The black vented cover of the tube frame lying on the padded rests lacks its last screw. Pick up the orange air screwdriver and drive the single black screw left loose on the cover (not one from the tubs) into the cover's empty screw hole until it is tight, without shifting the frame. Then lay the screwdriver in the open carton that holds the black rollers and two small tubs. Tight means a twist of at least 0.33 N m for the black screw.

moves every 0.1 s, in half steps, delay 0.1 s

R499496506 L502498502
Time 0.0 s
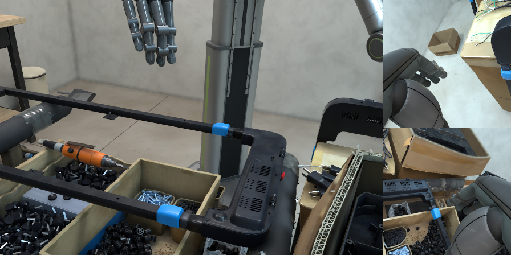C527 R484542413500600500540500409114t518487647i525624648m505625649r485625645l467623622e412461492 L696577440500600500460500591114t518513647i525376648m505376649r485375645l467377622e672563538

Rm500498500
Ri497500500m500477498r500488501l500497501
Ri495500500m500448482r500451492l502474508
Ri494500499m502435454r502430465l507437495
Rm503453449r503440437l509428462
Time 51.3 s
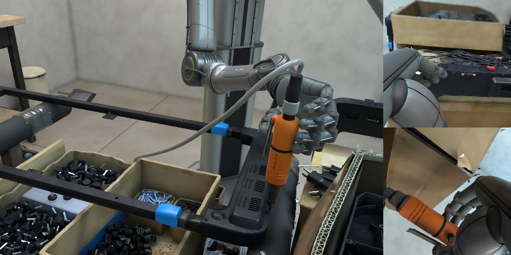C527 R537562363438498422578504438038t517527648i525583649m506583649r485583645l467580630e511577494 L672574435434575500511510599114t518513647i525376648m505376649r485375645l467377622e685556538

R496492509
R496494507
hold
R499498504
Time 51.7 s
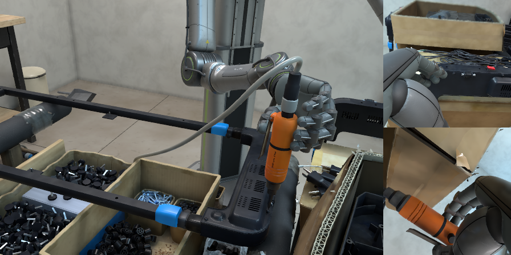C527 R537562364438498422578504438038t517527648i525583649m506583649r485583645l467580630e511577495 L672574435434575500511510599114t518513647i525376648m505376649r485375645l467377622e685556538

R500500502
Rt500524494r500498500
R500498502
hold
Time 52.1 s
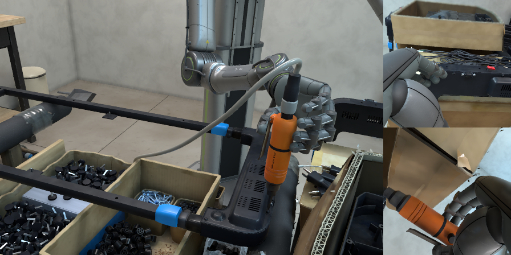C527 R537562364438498422578504438038t517527648i525583649m506583649r485584645l467580630e511577495 L672574435434575500511510599114t518513647i525376648m505376649r485375645l467377622e685556538

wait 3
R499500504t501525493r500497499
R499502504
R499504504
hold
R498504502
hold
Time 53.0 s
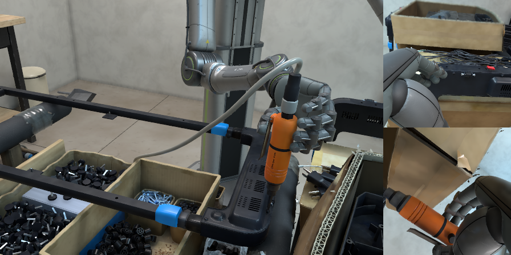C527 R537563364438498422578504438038t517528648i525583649m505583649r485583645l467580630e511577495 L672573435434575500511510599114t518513647i525376648m505376649r485375645l467377622e685556538

hold
R498504502t504536488i499481495m500489496r500496499
R498506502t506546481i499475492m500486495r501495499
Rt506547481r501494499
R498506502i500474492m500486496
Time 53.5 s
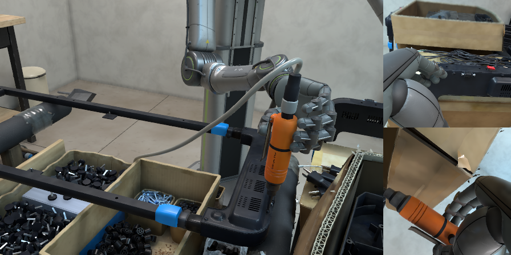C527 R537563364438498422578504438035t517529648i524582649m505583649r485583644l467580630e511577495 L672574435434575500511510599114t518513647i525376648m505376649r485375645l467377622e685556538

Rm501486495
R500502502r500495499
hold
R497504504
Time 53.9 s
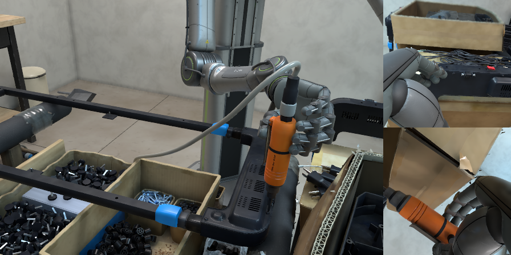C527 R537564364438498421579504438034t518530648i524582649m505582648r486582645l467580630e510577495 L672573435434575500511510599114t518513647i525376648m505376649r485375645l467377622e685556538

R498506502
R498506502
hold
Rt505547480m500487496
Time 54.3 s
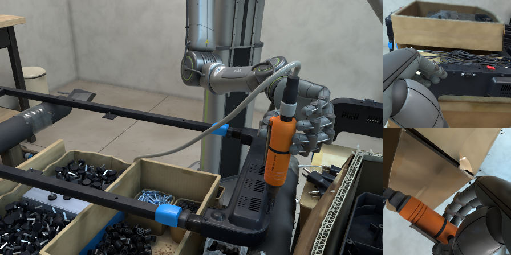C527 R537564364439498421579504439034t518529648i524581649m505582648r485581644l467580630e510577495 L672573435434575500511510599114t518513647i525376648m505376649r485375645l467377622e685556538

hold
hold
R497506504
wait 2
Rt504541484i500479494m500489497r500497500
R498504502t503536487i500482495m500491497
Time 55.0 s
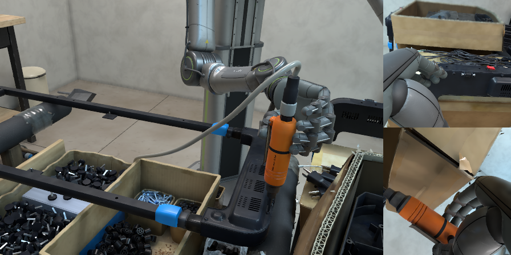C527 R537564364439497421579504439034t518529648i524581649m505581648r485581644l467580630e510577495 L672573435434575500511510599114t518513647i525376648m505376649r485375645l467377622e685556538

R498502502t503533489i500483496m501492498r500498500
R498500502t502531490i500485496r500497500
R498490502t502529491i500486496m501493498
R495480503502504498500t502528492m500493498
